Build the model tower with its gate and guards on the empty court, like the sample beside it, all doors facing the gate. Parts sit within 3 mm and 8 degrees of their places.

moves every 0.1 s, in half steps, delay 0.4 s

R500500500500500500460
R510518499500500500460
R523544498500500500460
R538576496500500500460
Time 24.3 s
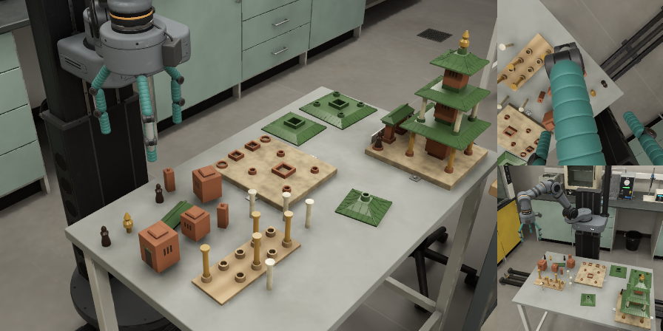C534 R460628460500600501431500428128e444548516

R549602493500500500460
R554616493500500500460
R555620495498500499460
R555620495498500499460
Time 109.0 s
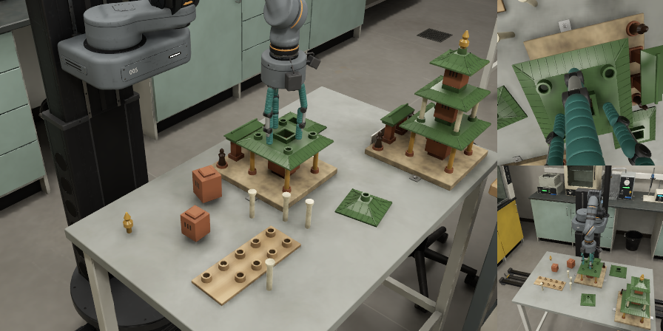C534 R524675545500600501403500523069e495557571

R453536405
R457552414
R463560427
R475556449
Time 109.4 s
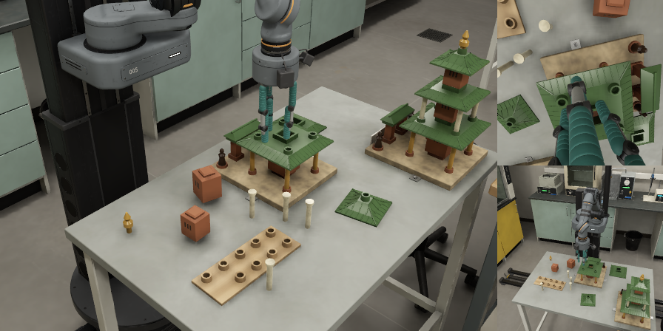C534 R518670532500600500403500522040e490555564

R486544470
R496524488
hold
hold
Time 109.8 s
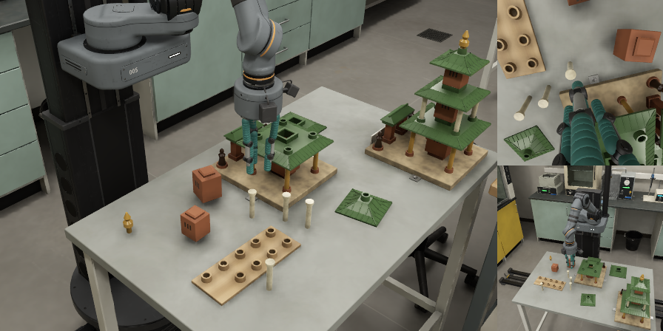C534 R509680513500600501403499522031e489562547

R499500502
R500502500
R500512500500498500500
R500522500497498501500
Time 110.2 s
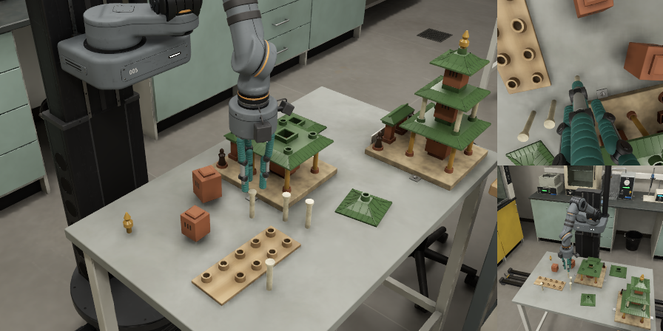C534 R507687509500600500403500522031e489566541

R500528500
R500526500500500500500
R498520499
R499514497500500500483
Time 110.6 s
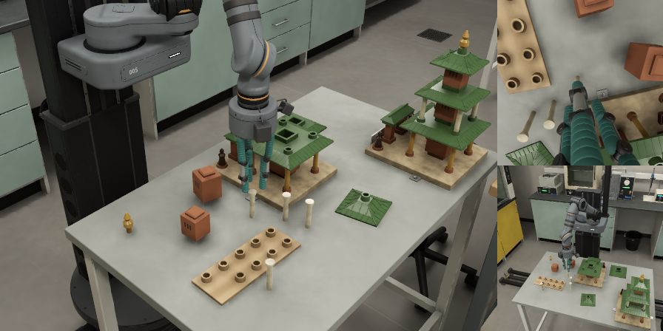C534 R507688509500600500402500522031e490567541

hold
hold
hold
hold
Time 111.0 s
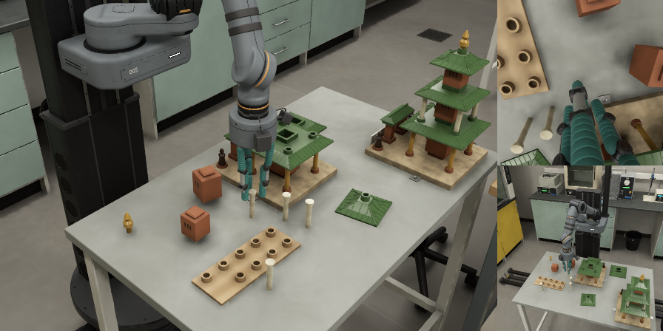C534 R507693509499600500402499521031e491571539

hold
R500498500500500500496
R500492500
R502480501
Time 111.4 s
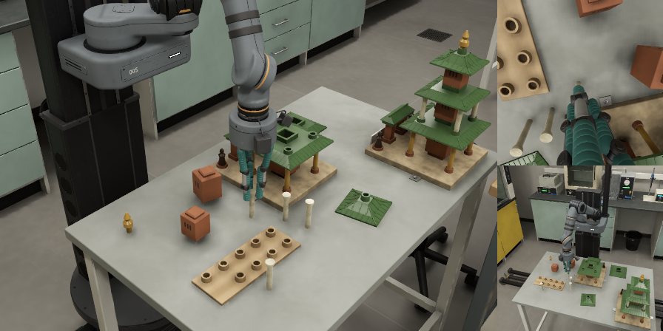C534 R507694509499600500402499521018e491571539

R502458504
R505432508
R513406517
R524388527
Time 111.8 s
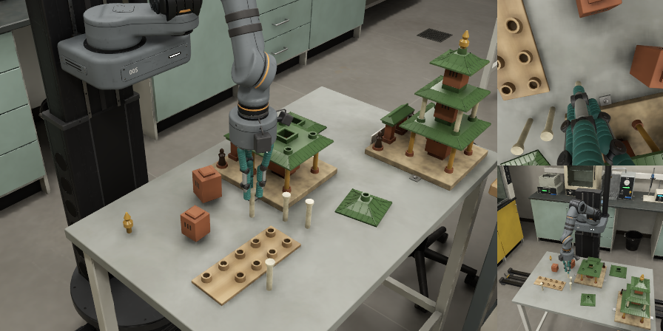C534 R507693509499600499402499522018e491571539

R539388543
R554402557
R566432572
R571462575503500499500
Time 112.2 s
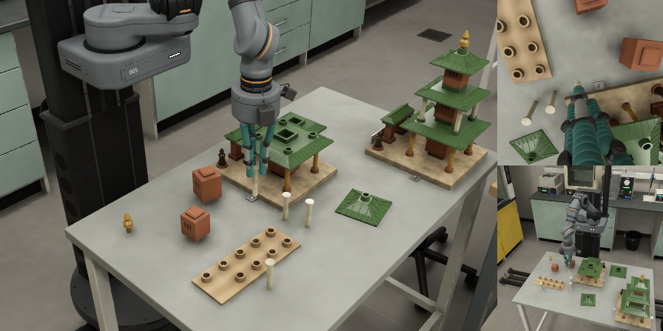C534 R509676512500600499402500521018e488561546

R559500560e526510538
R538524541
R517520518
R504506505
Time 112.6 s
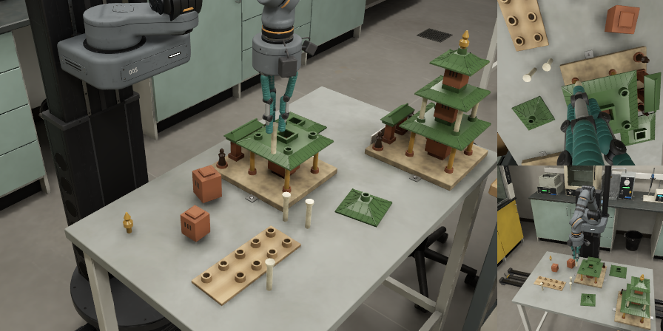C534 R521657525499600499402500521018e488551561

R500500500
R500500500
hold
R501504498
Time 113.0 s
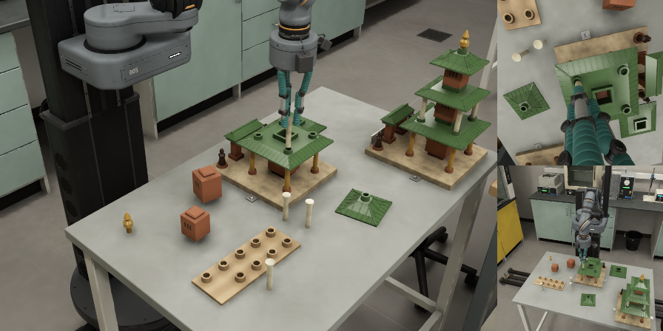C534 R528660532499600500402499522018e492554567

R502506497
R502508497
R500510500
R499512502
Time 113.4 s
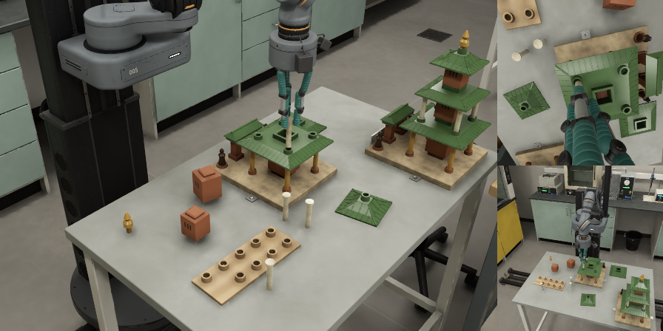C534 R528660532500600500402500521018e492554567

R500512500
R500510500
R500508500
hold
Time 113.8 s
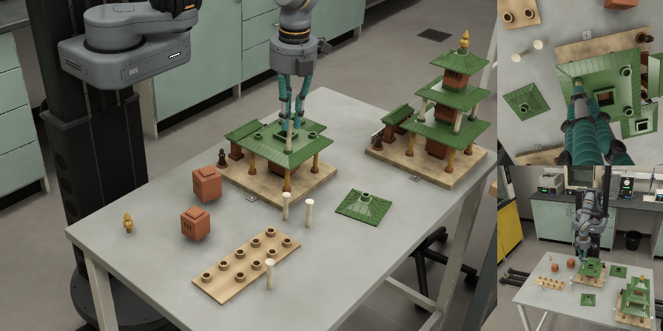C534 R528662532500600500402500521018e493554566

hold
R500504500501500503513
hold
hold
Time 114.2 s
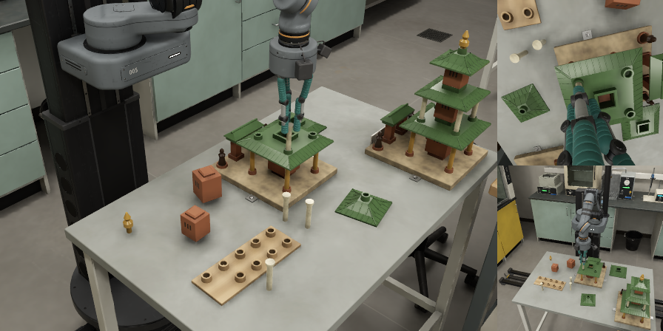C534 R528664532500600500402500521018e494555565

hold
hold
hold
R501496498
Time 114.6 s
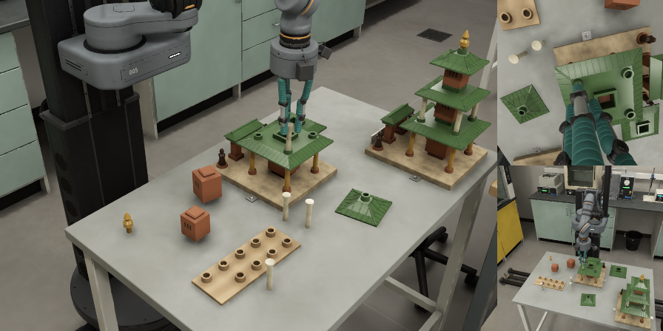C534 R528664532499600500402499521027e494556565

R500480500
R500464496
R506450480
R515450457
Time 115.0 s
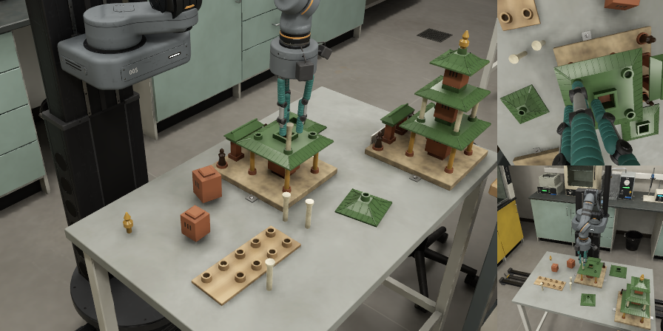C534 R528664532499600500402499521031e494556565

R522482431
R526522413
R528564409
R526594417
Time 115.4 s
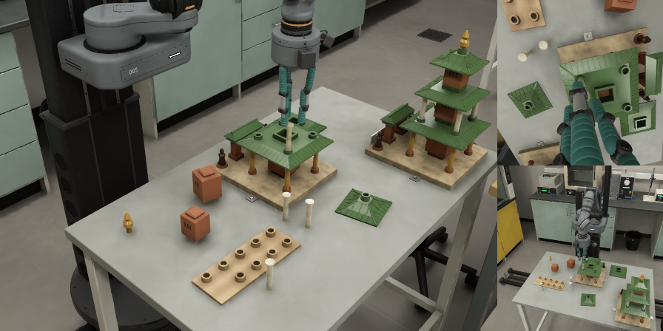C534 R529656529499600500402499521031e493553566

R522610431
R516610444
R512594462
R508570476
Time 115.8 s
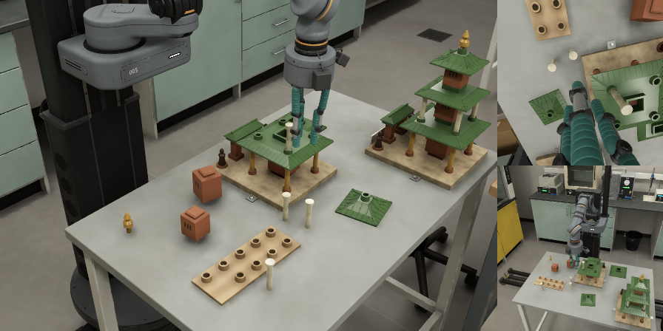C534 R535663511498600501402498521031e498561552

R504536490
R501512498498502499500
hold
hold
